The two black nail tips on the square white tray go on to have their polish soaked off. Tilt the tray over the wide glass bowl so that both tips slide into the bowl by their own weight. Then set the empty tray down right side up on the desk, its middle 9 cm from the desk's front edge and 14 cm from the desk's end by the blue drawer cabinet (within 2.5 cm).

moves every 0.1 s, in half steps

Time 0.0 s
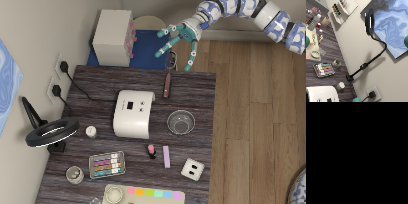C558 R490747452432507427428476565142t500418647i571541647m429541647e595764477

R503498498t500501500i499500500m501500500
R505504491502502499500t500512500i490494500m510494500
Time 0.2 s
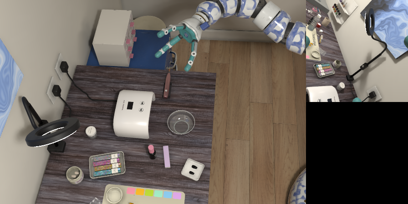C558 R490747452432507427428476565142t500419647i570541647m430541647e595764477

R512516476502506499500
R521534453505510496500t500511499i491495499m509495499
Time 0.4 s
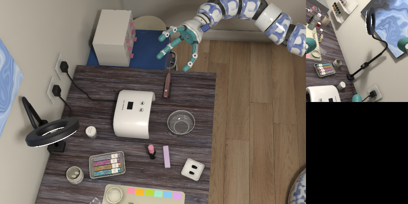C558 R490749450430508429429476566126t500429647i562535647m439535647e596765475

R533552431505514493500t500507499i491495499m509495499
R540566415505518491500t500506500i492496500m508496500
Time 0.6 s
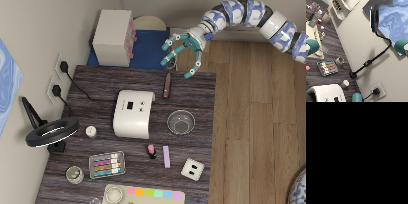C558 R493753444428511432432476569116t500433646i557533646m443533646e599768469

R546574406507522489500t500505500i496497500m504497500
R549580401507524489500i499499500m501499500
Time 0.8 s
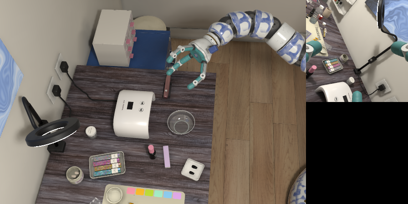C558 R496760437424514437435477573110t500436647i554531647m446531647e605773459

R549580401509526488500t500501501i490494500m510494500
R549584401509528488500t500501500i498499500m501499500
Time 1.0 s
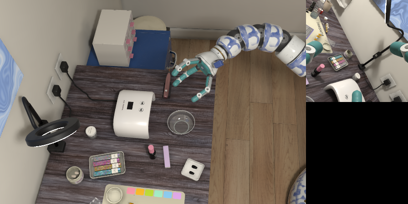C558 R500767429420518443440478577104t500437647i550529647m450529647e612777448

R546584400509528488500t500503500i494497500m506497500
R546586400510530487500t500502500i504502500m496502500
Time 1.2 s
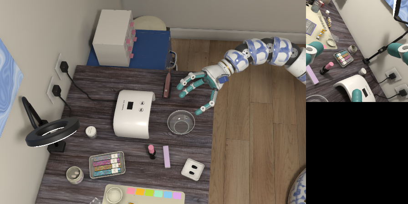C558 R504774421416523450446478581101t500439647i549528647m450529647e620780438

R545584401510530487500t500501500i503502500
R545588399510532484500m497502500
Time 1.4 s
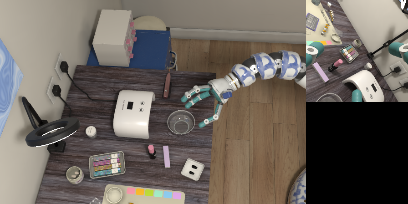C558 R507782413414528458452478585105t500439647i552530647m448530647e627782428

R543588403512534486500
R541586407513536485500
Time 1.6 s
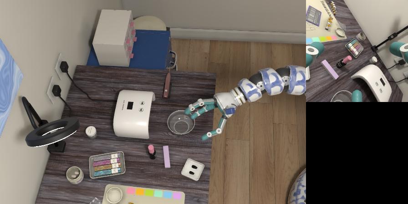C558 R510789406411533467459477588105t500439647i552530647m448530647e634783417

R539584414513536485500
R534576423512536486500
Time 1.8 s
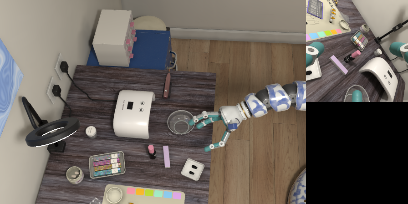C558 R513796399410538478467476591106t500439647i552530647m448530647e639781404

R529568429512532486500
R525560437512530486500e525434379
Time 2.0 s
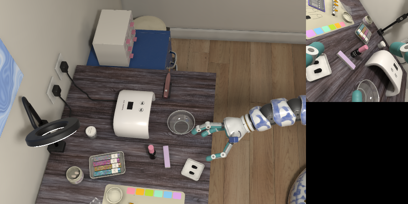C558 R515803394410542487475474593106t500439647i552530647m448530647e643777393

R519550447510528487500e512434399
R514540459509522488500e505442425
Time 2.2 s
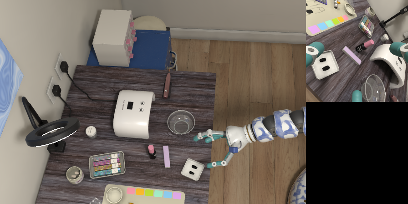C558 R517807390411546496482472594106t500439647i552530647m448530647e645772384

R509528470507518492500e497446441
R508526478507514492500e490450455
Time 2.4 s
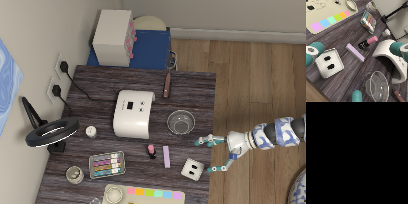C558 R517810388412548501486471595106t500439647i552530647m448530647e644768378

R507520479505514493500e488454461
R505520481505514493500e488462469
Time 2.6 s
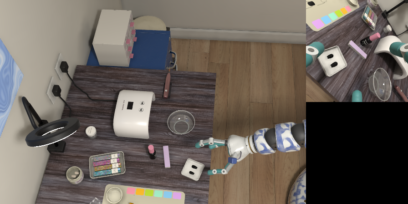C558 R518812386413550506489470595106t500439647i552530647m448530647e644763375

R503516478505512493500e487478477
R503522478504512492500e488494484
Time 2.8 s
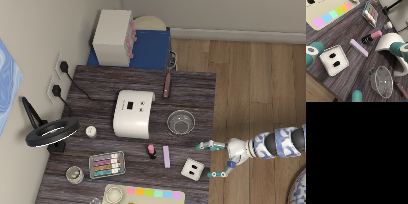C558 R518813385415551509492469595106t500439647i552530647m448530647e643761372

R502524480505516491500e489508489
R502526483505518491500e488520494
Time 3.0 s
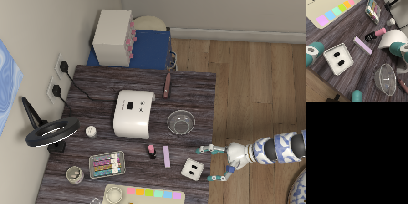C558 R518816383417554514495468595106t500439647i552530647m448530647e642761371

R500522487507520492500e485526497
R499524488508522491500e477530500
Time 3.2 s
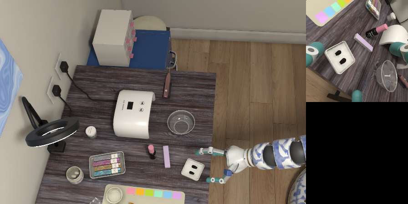C558 R518818382419555519499466594106t500439647i552530647m448530647e641764371

R497528490509526488500
R493524495509530488500
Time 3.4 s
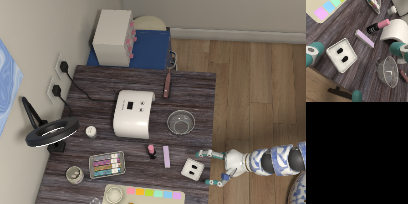C558 R518821382422557527505464593106t500439647i553530647m448530647e638766371

R496524498509528488500
R496516501508522491500
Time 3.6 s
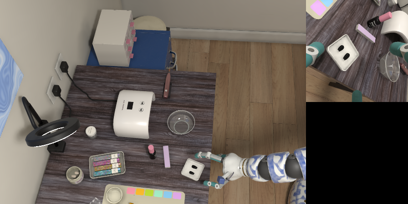C558 R518823381426559534511461591106t500439647i553530647m448530647e634768372

hold
hold
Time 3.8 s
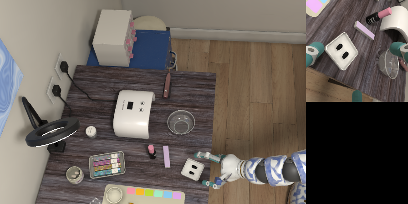C558 R517823382428559537514460590106t500439647i553530647m448530647e631769372

hold
hold
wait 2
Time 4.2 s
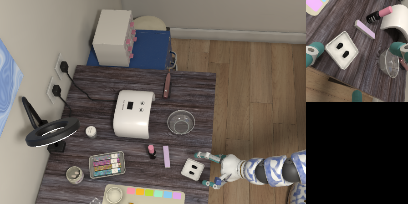C558 R517823382429559538514460590106t500439647i553530647m448530647e631769372

hold
R503498498
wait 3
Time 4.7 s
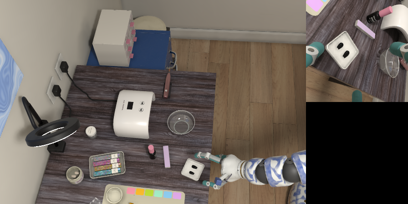C558 R517823382429559538514460590106t500439647i553530647m448530647e631769371

R492504503
R478512507t500501500
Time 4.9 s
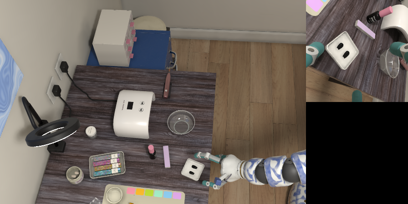C558 R517824382429559538514460590106t500439647i553530647m448530647e631769372

R461522512
R448530515t500504500i497498500m503498500
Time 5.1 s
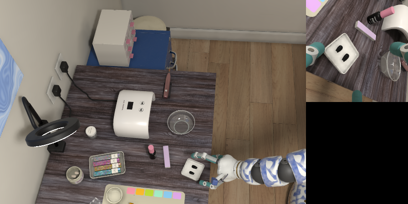C558 R514826383429559538514459590105t500440647i552530647m448530647e628770373

R441540518t500505500i496497500m504497500
R442548520499498498500t500504500i496498500m504498500
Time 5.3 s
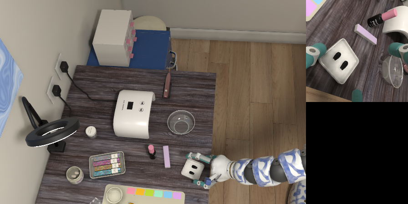C558 R508830384429559538515459590099t500443647i550529647m450529647e622771376

R455544517t500498500i499500500m501500500
R470534513t500502500i495497500m505497500
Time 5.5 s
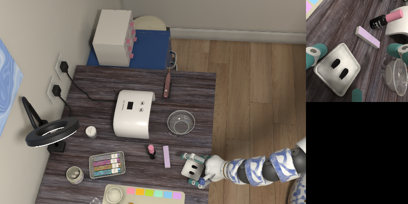C558 R504833386429559538514459590098t500443647i549529647m451528647e616773380

R485524507t500502500i498499500m502499500
R494516505t500502500i496498500m504498500
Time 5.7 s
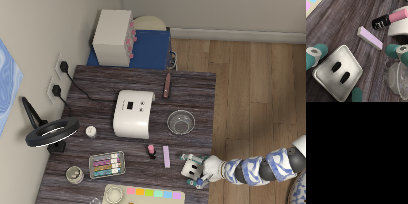C558 R503835387429560537514460590093t500445647i547527647m453527647e613773382

R497510502t500506500i492495500m508495500
R500506500t500509500i496497500m504497500
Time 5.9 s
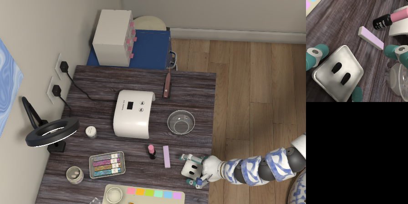C558 R503836387429560537514460591086t500447647i543525647m457525647e613774382

Ri496497500m504497500
Rt500501500i496498500m504498500
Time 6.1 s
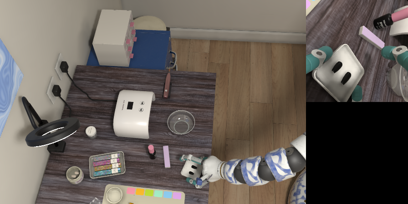C558 R503837387429560537514460591080t500452647i542524647m458524647e612774382

R502500499t500502500i491495499m509495499
Rt500506499i487493498m513492498
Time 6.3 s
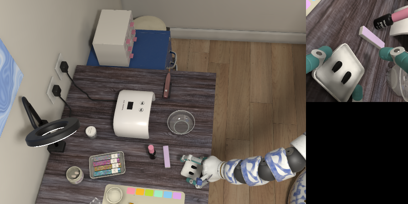C558 R503837387429560537514460591075t500451647i537521646m461524647e612774382

Rt500508499
Rt500509499i493496499m509491499
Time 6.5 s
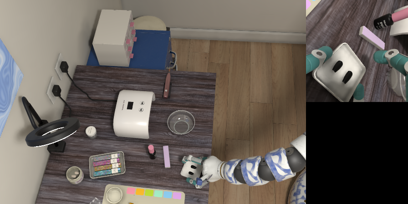C558 R503837387429560537514460591068t500452647i530517645m464525646e612774382

R500492500t500506499i500500501m503492499
R501480502t500504500i504502501m501492500
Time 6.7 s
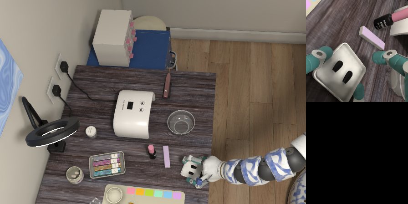C558 R503836387429560537513460591068t500452647i529517646m463524647e613774382

R501462504t500503500i505503501m501493500
R501446507t500503500i505503501m501495500
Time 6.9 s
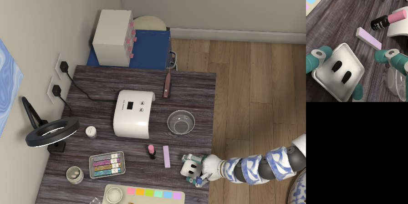C558 R503833387429560537513460591072t500451647i532519646m461523647e613773382

R498434517e513470487
R497432525t500502499m502497499
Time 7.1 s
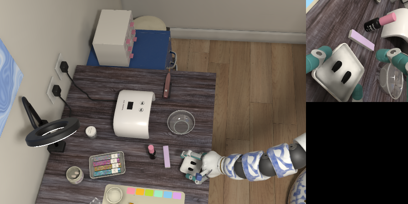C558 R502828389429560537513460591074t500451647i535520647m461523647e615771381

R496442534t500502500i502501500
R494454535
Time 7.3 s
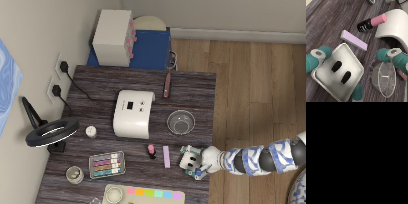C558 R502823391429560537513460591075t500450647i535520647m461523647e616768380

R496470531
Rm502497500
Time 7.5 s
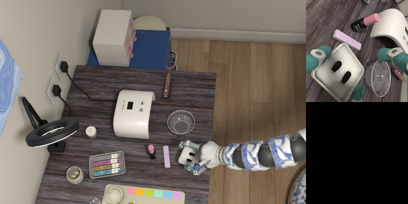C558 R501821394429560537513460591075t500450647i536521647m461523647e616767380

Rt500504500i499499500m503496500
Ri498499500m503495500
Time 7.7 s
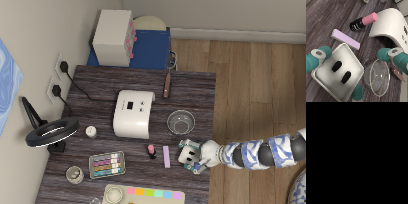C558 R501820394429560537513460591075t500451647i535520647m461523647e616767380

hold
hold
R502498516501496502500t500503500i501500500m503496500
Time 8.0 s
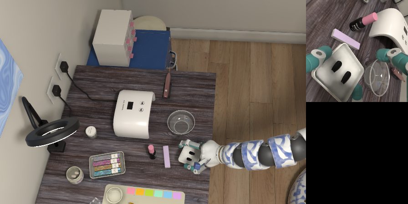C558 R501821394429560537513460591074t500451647i535520647m461523647e616767380

R504496538500492500500i501501500m503497500
R506496569500486500500t500502500
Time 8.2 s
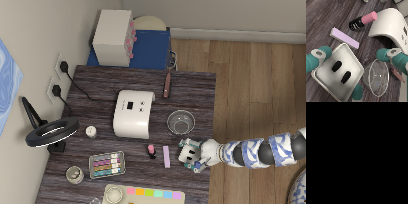C558 R502821396428560536512460591074t500451647i535520647m461523647e617767381

R504494593500482500500i501501500e523502533
R506496605501480502500e520502538
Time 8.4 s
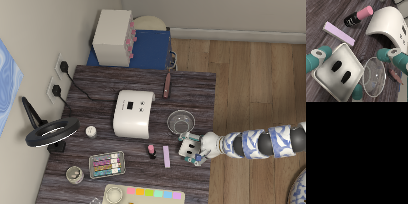C558 R502820403427560532507460591075t500451647i535521647m461523647e619766383

R506496605501478502500e516508543
R506494605501478502500e509510547
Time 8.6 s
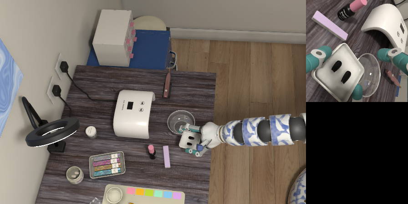C558 R502820412425560527502460592075t500450647i536521647m461523647e621767386

R508498601504478499500t500503499e504516550
R504494599506478498500m503496499e496518556
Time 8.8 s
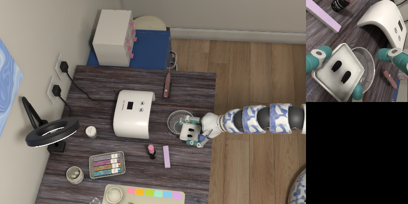C558 R503821420424561523496460592075t500450647i536521647m461523647e621768390

R501494593509474495500i499499499
R499492592514470489500t500503500
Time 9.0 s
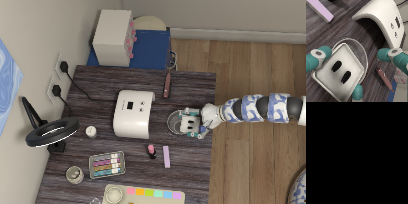C558 R503820429423561519489458590075t500450646i536521647m461523647e621770395

R496492579522466486500
R492486565528464483500i501500500
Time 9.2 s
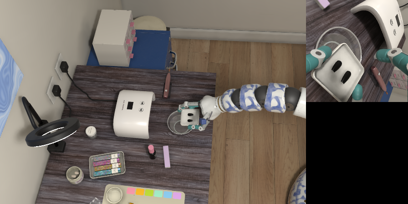C558 R503820436424563515479454587074t500450647i535520646m461523647e619772402

R492490545531464481500m502497500
R494494528532466480500
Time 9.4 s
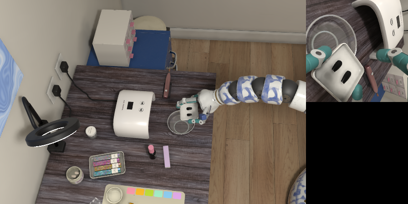C558 R502819440426566513468449580074t500450647i535520646m461523647e617774407

R491492517532468483500i500500501m503496500
R489490506533468484500t500504500i499500500
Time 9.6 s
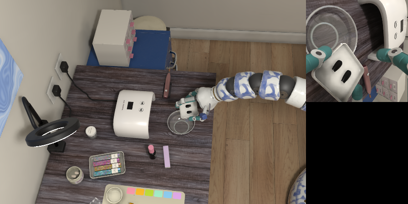C558 R502819442428569512458444571075t500451647i536520646m461523647e615775411

R488490501533468484500
R491492495533468484500t500503500
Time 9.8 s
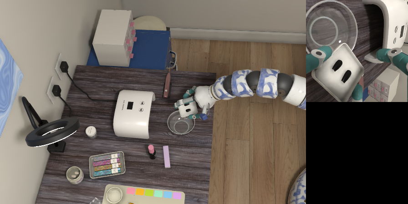C558 R501819442430571512449439561074t500451647i535520646m461523647e613775413

R491494492535468486500i501500500
R491496489536466487500i501501500m503497499
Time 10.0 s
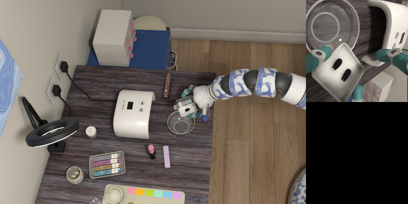C558 R500818442432572513441436550074t500451647i535520646m461523647e611775415

R493496488534466489500m502497499
R492494486534466491500t500502500
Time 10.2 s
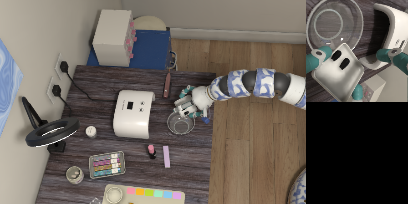C558 R499818441434574513434434537075t500451647i535520646m461523647e610776416

R493496488534466491500
R493498485535466493500t500503500i499499500m503496500
